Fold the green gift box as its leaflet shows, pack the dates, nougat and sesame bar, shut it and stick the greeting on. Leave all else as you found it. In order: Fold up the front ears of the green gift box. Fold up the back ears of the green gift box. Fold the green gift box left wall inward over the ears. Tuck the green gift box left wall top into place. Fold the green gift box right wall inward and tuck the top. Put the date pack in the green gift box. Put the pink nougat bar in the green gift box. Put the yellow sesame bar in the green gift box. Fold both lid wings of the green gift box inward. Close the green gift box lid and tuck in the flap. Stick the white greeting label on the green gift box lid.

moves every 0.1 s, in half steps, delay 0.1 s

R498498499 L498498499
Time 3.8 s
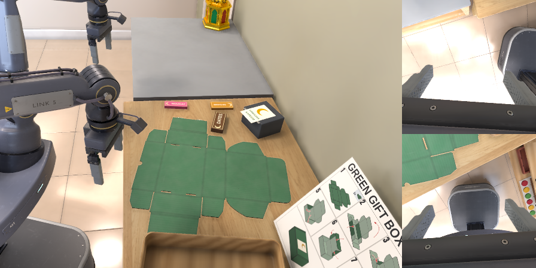C541 R459656392500600500480500402110e394587349 L422663541500600500480500402110e377580482

E490503
E465510
E433520
E408527
E402528
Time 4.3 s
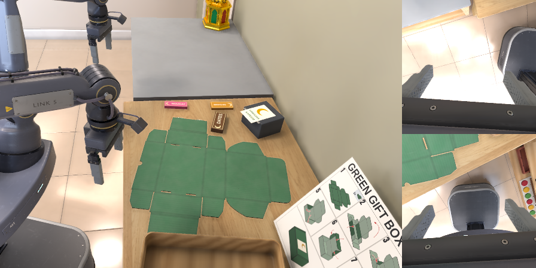C541 R459655393500600500480500402110e395587349 L422663541500600500480500402110e377580482

E420523
L498498498 E450515
hold
hold
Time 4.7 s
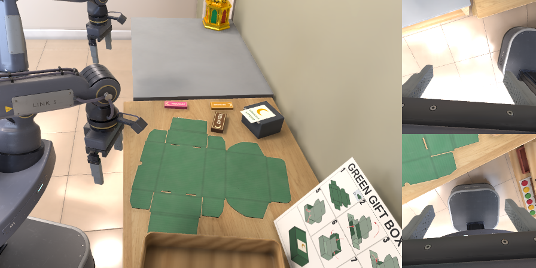C541 R459655393500600500480500402110e395587349 L422663541500600500480500402110e377580482

hold
hold
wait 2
R498496498 L498496498
R498486498e500486500 L498484498e500486500
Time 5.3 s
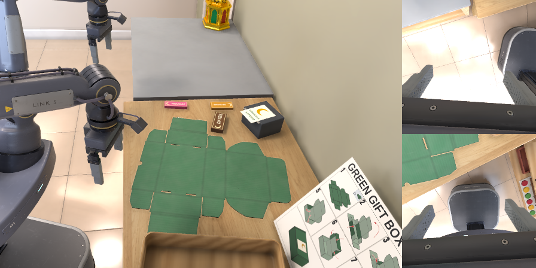C541 R459655393500600500480500402110e395587349 L422663541500600500480500402110e377580482

R498470498e500470500 L498468498e500470500
R498452498e500456500 L498452498e500456498
R498444498e498454500 L498444498e498454498
R498444498e498454500 L498444498e498454498
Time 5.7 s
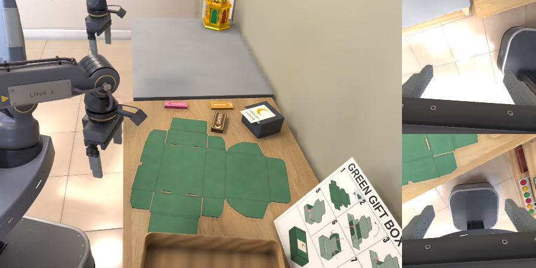C541 R459648393500600500480500402110e394582349 L422655541500600500480500402110e377575482

R498452498e500456500 L498452498e500456500
R498458498e500456500 L498458498e502456500
R498460498e500456500 L498458498e500456502
R495468497e502456498 L498466498e500456502
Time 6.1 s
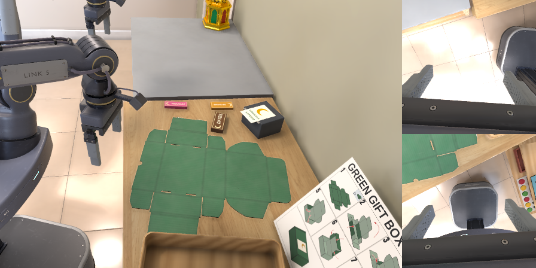C541 R459639393500600500480500402110e394573350 L422646541500600500480500402110e377566482

R497482496e502472498 L498482498e502472502
hold
hold
hold
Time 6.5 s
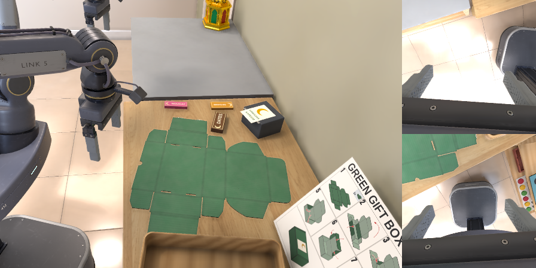C541 R460636392500600500480500402110e395567349 L422643541500600500480500402110e377560482

R496496499
hold
B504505502
B511515507
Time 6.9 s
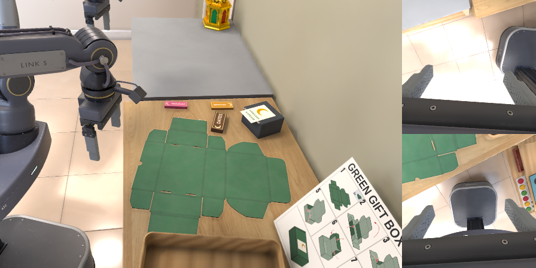C541 R459635392500600500480500402110e394567349 L422643541500600500480500402110e377560482

B520527512
B527537517
B532544520
B536551523
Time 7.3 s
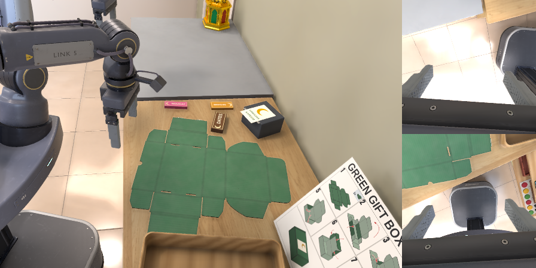C541 R470635406500600500484500401110e405567359 L428642553500600500484500401110e383560491

B538553524
B538552524
B534547522
B529541518
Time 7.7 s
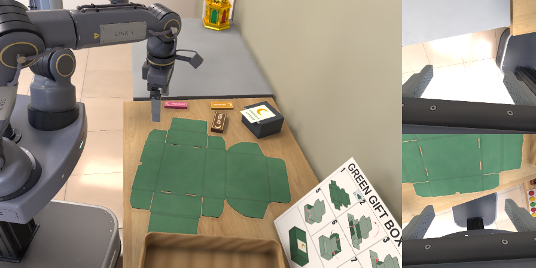C541 R490636433500600500491500400110e427567380 L438643577500600500490500400110e397560511

B523532514
B515521509
B507509505
hold
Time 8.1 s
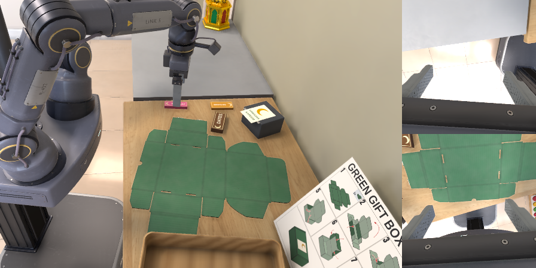C541 R499635448500600500494500400110e440567395 L442643590500600500494500400110e405560524

hold
hold
hold
hold
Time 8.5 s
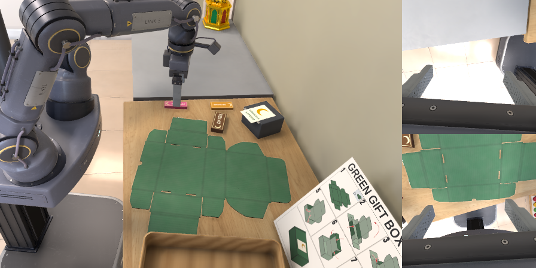C541 R499635447500600500494500400110e441567395 L442643589500600500494500400110e405560524

hold
hold
R487526475500500500460 L516522457500500500460
R475554451500500500460 L533546416502500500460
R470568436500500500460 L542556391502500500460
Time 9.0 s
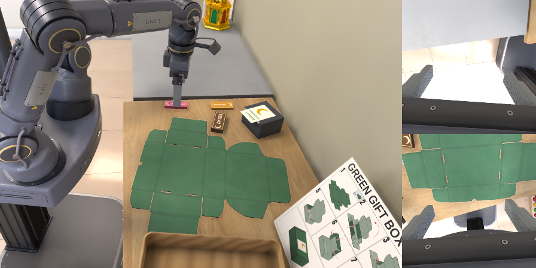C541 R499637446500600500494500400110e441567395 L443644587500600500494500400110e404560524

R470568438 L540556394
R471568440498502500460 L540558396500502500460
R471566442498502500460 L540556398500502498460
R471564442498500500460 L540554398500500498460
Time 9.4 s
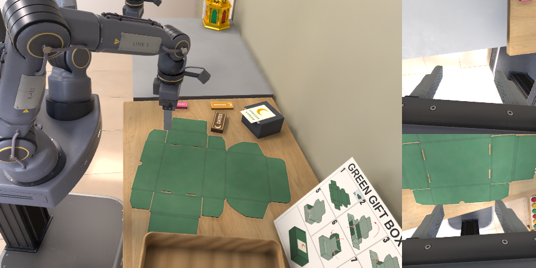C541 R493652434500600499494499400072e436565387 L452656566499600501494501400073e401559520

R471566440498500500460 L542556395500500500460
R471568440498500500460 L542558395500500500460
R471568440500500500471 L542558395502500498470
R471566442500500500500 L540556398
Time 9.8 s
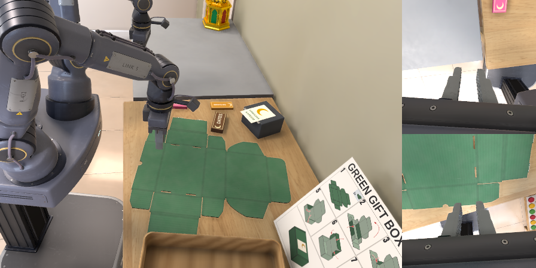C541 R487666422500600498494498400014e434565383 L461668544499600502493502400016e403560524

R471566440 L542556395
R471566442498500500500 L542556397500500500500
R471566442498502500500 L540556398
R471568442 L542558395e620550535
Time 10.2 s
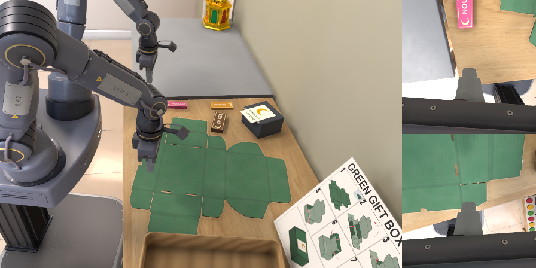C541 R482680410500600498494498400000e435567380 L470680524500600503493503400000e417565536

R471566442 L542556395500500498500e627554515
R473564447 L540558398
R478562457498500500500 L537558406
R487558475 L525562439
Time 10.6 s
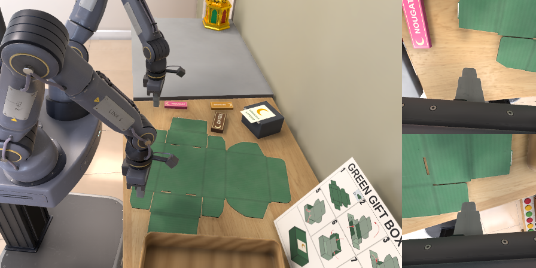C541 R476694398500600497493497400000e440570377 L478692502500600503492503400000e443576539

R493550490 L511562473
R498530498 L500540494
L498514500
hold
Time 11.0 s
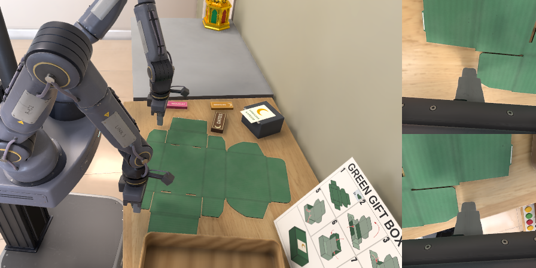C541 R475704395499600497493496400000e448574379 L482704494500600503493503400000e458584534

L498498500502500500500
hold
hold
hold
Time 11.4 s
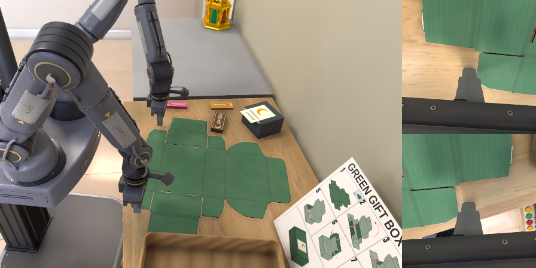C541 R475704395499600496493496400000e448574379 L482704494500600504492504400000e458584534

hold
L498498500
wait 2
L498498500e499510516
Le500524536
Le503538550
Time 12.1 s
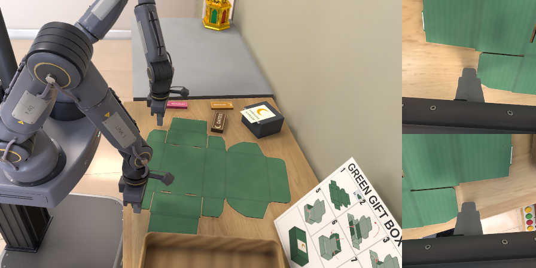C541 R475704395500600496493496400000e448574379 L482704494500600504493504400000e458584535

Le505544554
Le505548552
Le505552550
L498500500e503558550
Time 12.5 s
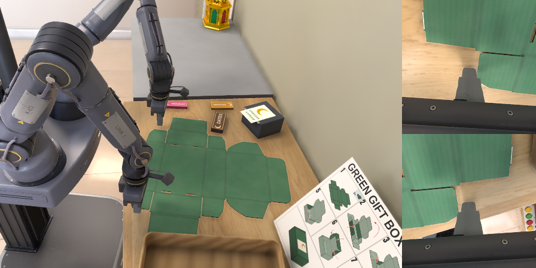C541 R475704395500600496493496400000e448574379 L482704494500600504492504400000e459593545

Le503564550
Le502548534
R498498500
hold
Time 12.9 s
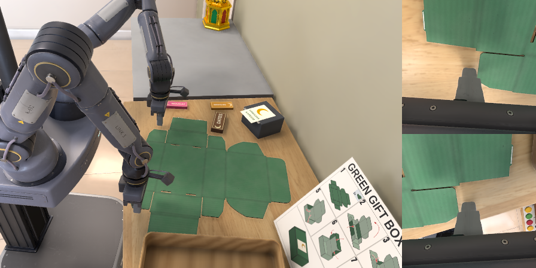C541 R475704395500600496493496400000e448574379 L482704494500600504493504400000e459604554

hold
Re501504488
R498500500e500510468
Re499516452
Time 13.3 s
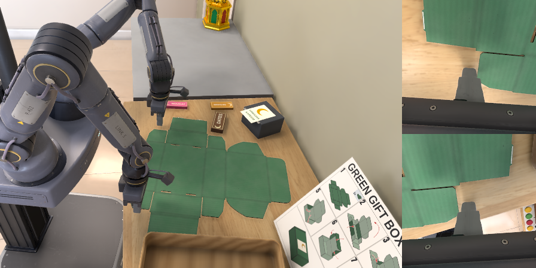C541 R475704395500600496493496400000e448574378 L482704494500600504493504400000e459604554

Re497520446
Re497524444
Re497526444
Re497530442
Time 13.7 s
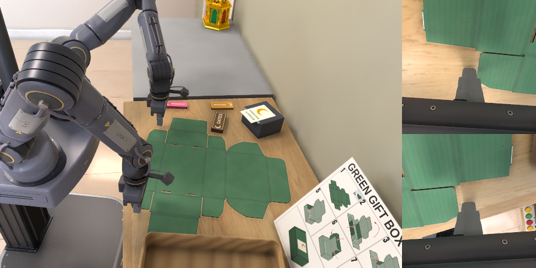C541 R475704395500600496493496400000e447578368 L482704494500600504493504400000e459604554

Re497534442
Re497538440
Re497544440
Re497550440
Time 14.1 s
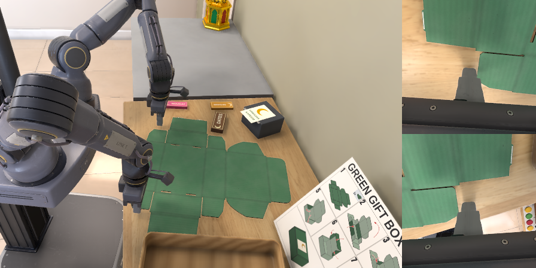C541 R475704395500600496493496400000e446585356 L482704494500600504493504400000e459604554

Re497556440
Re495562440
Re495570440
Re495560454
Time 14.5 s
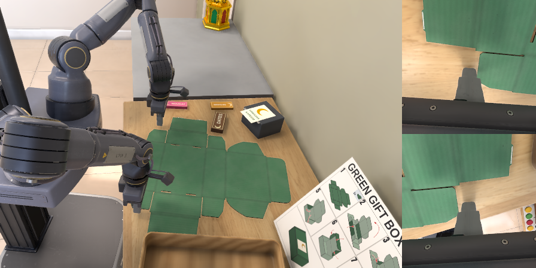C541 R475704395500600496493496400000e445596344 L482704494500600504493504400000e459604554

hold
hold
hold
R498508502 L498508500
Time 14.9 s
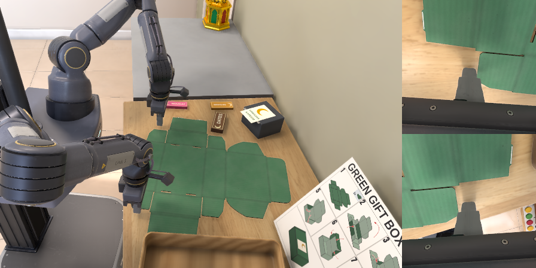C541 R475704395500600496493496400000e444603338 L482704494500600504493504400000e459604554

R498516500 L496516500
R500522500500498500500 L496520500500498500500
R500520500e512522495 L496520500
R500512500 L496512500
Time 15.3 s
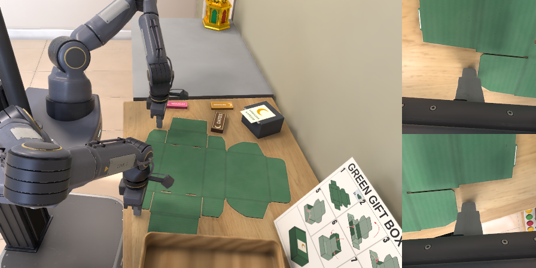C541 R475708395499600496494496400000e446605338 L481707494500600504493504400000e460606554

hold
hold
R498502506 L498500496
R501502510 L498500492
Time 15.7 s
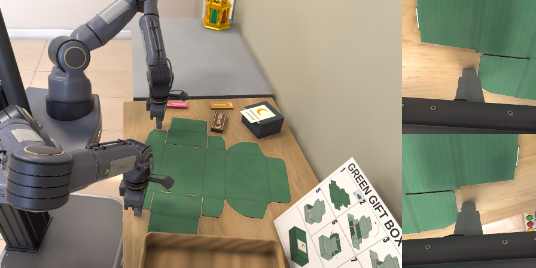C541 R475708395500600496494496400000e447607338 L481708494500600504493504400000e461607554

R501500516 L499500488
R501498518 L499496488
R499486514 L499486488
R499472510502500500500 L497472488496500500500
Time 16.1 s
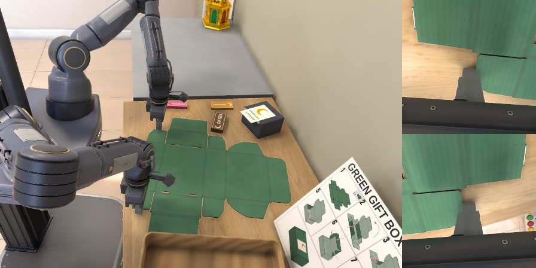C541 R475708397499600496493496400000e449607339 L481708492500600505494505400000e462607553

R499460516512498497500 L497460484488500499500e475484515
R499460516520498497500 L497460484482500499500
R498480500512500499500 L498480500490500501500
R497508480498500500500 L499508518502500500500
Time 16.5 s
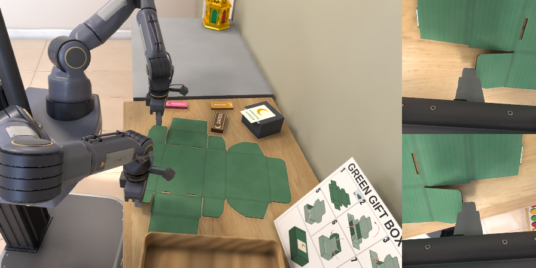C541 R475701398500600503494503400000e444603338 L481701491500600498494498400000e458604555

R499532480494500500500e510520493 L501532520
R498542492e518534491 L498540508
R498528508508500500500e507528490 L498528492492500500500
R499508516516500499500e489514483 L497508484484500501500
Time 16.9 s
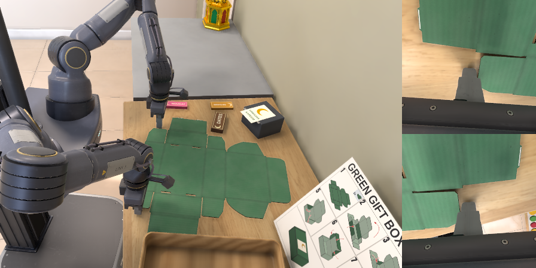C541 R475708396500600501494501400000e444606336 L481707493500600500494500400000e459606556

R499486516526500499500e462510470 L497488484474500501500
R499474516534500498500 L497474486466500502500
R499468522538500496500 L497468480462500502500
R500470528536500496500 L497470474464500502500
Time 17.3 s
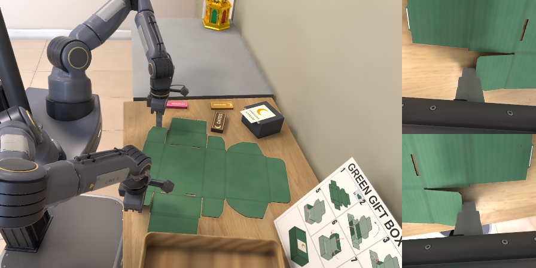C541 R475705398501598519493519402000e438609331 L481705491499598481494481402000e453609562

R500474540524500497500 L498474460476500499500e485520521
R501476550 L497476450
R501478562502498500500 L497478440
R501476556498498500500e544488528 L495476444502500500500
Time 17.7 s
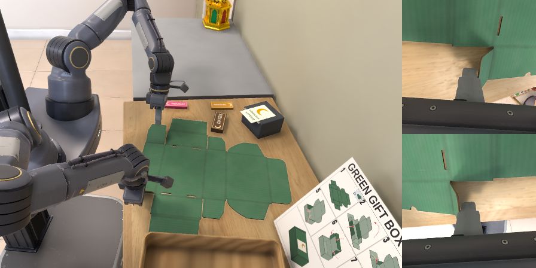C541 R476700405502595532494532405000e433610328 L481700483498595469494469405000e449611566

R501478556496500500500e548492531 L493478444504500500500
R501488556 L493488444504500500500
R501504554 L495504444500500500500
R501516550504500500500 L495518448496500500500
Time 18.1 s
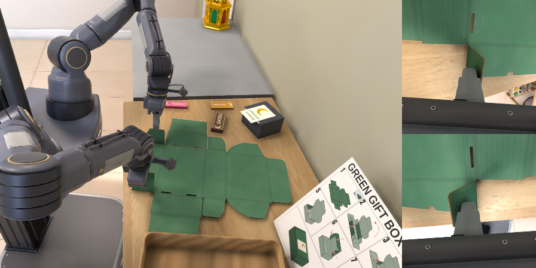C541 R476697417502596530494530405000e443608335 L480696472498596471494471405000e458608558

R502530544506500500500 L496532456492500500500e539536478
R502540536508500500500 L496540466492500500500e533544488
R499542526 L497542476494500500500
R499536514504500500500 L497536486
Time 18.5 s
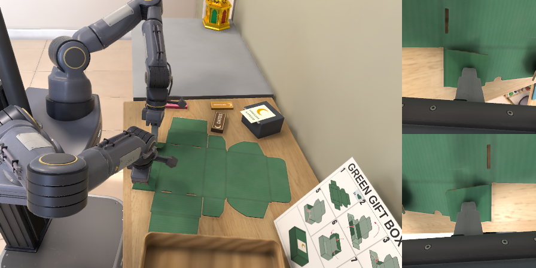C541 R477703425502594533494533406000e452612339 L479703464498594467494467406000e466613553

R498518506
R498500500500500498500 L500500498
R498472492490500501500e494476506 L500472506508500500500
R497444480482500501500e487452515 L501444520518500499500
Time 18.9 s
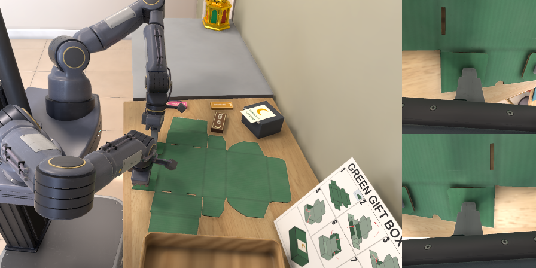C541 R477706426503594533494533406000e454615340 L479706463498594467494467406000e468616551

R496432460474500501500 L500432540526500497500
R493444442472498502500 L499444558528500498500
R494466434472500502500 L502466566528500498500
R504484432474500501500e478472501 L512484567526500499500e480472501
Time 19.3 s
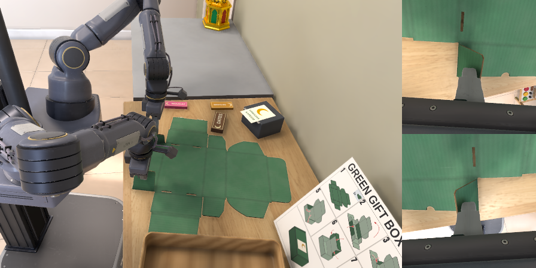C541 R476694417501599516494516401000e450603343 L480694472499599484494484401000e463603549

R550496431478500501500e502500502 L551496559522500499500e500498498
R600504434482500501500e526524507 L597502547518500499500e522520491
R633512442486500501500e545540513 L624510533514500499500e541536480
R639520450490500501500e555552517 L629516521510500499500e549546475
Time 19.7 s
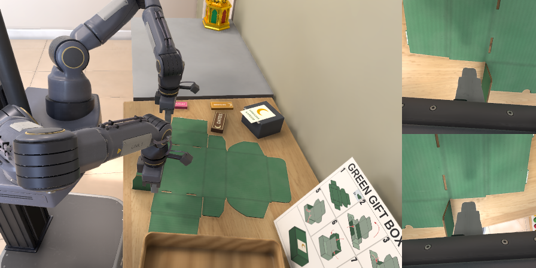C541 R490693404500600501494502400000e449601343 L493693483500600499494499400000e462601549

R644524456e559560523 L631520513e552552469
R638528458496500498500e560562531 L629522509504500498500e552554463
R620530463496500498500e554560533 L627526509e552556457
R595530473 L615526510504500498500e547556453
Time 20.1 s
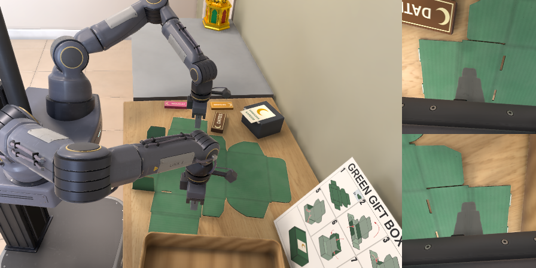C541 R518699394499600498494498400000e460613347 L520698486500600503494502400000e472611543

R555534485 L577534512
R524534495 L541538514
R504522500 L513528519
L503514524
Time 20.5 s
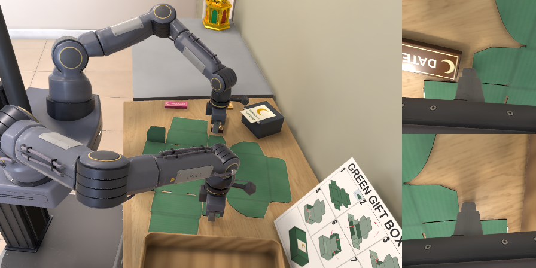C541 R528705391500600497494497400000e467621352 L534705488500600504494504400000e479621536

L501504516
L500500508
hold
hold
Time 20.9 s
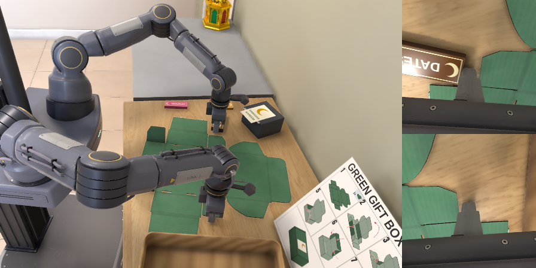C541 R529706391500600497494497400000e467622352 L535706491500600504494504400000e479621538

R498506504 L500508496
R500514506 L500514492
R500514506 L500512492
R500504506 L500504492
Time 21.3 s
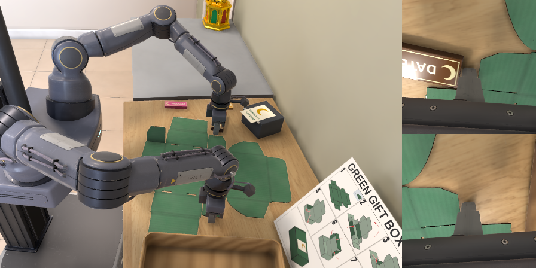C541 R529708392500600497494497400000e467622352 L535708490500600504494504400000e479622537

R499500510 L497500490
R499498514 L497496488
R499486514500500500500 L497486488
R501472512502500500500 L497472490498502500500
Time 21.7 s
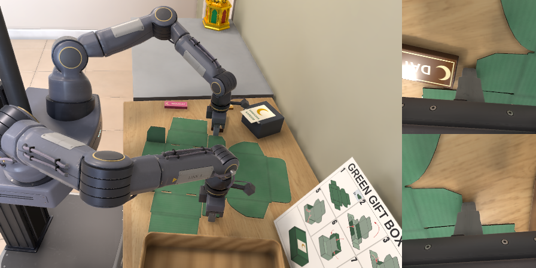C541 R529708393500600496493496400000e468623353 L535708489500600504494504400000e480623536

R499460518510500499500 L497458484488502501500
R499458518518498499500 L497458482482500501500e489498521
R498480500510498499500 L498480500490500501500
R497508480498500500500e495510490 L499508520502500500500
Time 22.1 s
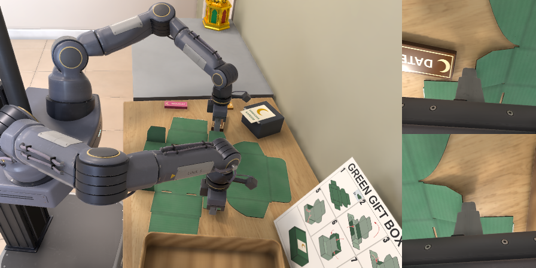C541 R529701395500600503494503400000e467620352 L535701487500600498494498400000e478620538

R497532478 L499532522
R498540492 L498540508
R498528508508500500500 L498528492492500500500
R499510516516500499500 L497510484484500501500
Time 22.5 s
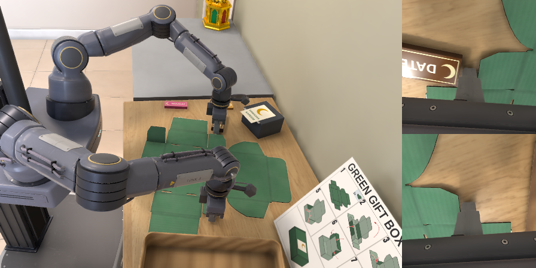C541 R529707392500600501493501400000e467622351 L535707490500600500494500400000e479623539

R501486516526500497500 L497486484474500501500
R499474516534500496500 L497474484466500502500
R499468522538498496500 L497468480462500500500
R500470528536498498500e480530471 L496470472464500500500e484528533
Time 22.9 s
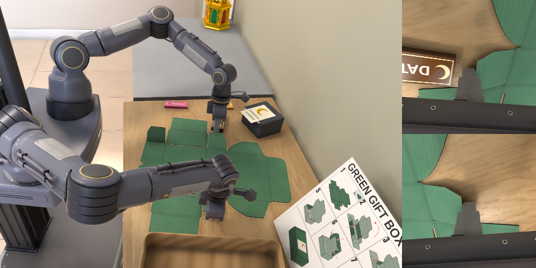C541 R529705395502598520493520402000e464625346 L535705487498598481494480402000e476626544

R500472538522498499500e496520492 L496474462478500501500e499520510
R501476550 L495476450
R501476560 L495478440498502500500
R501474554498500500500 L495474446502500500500
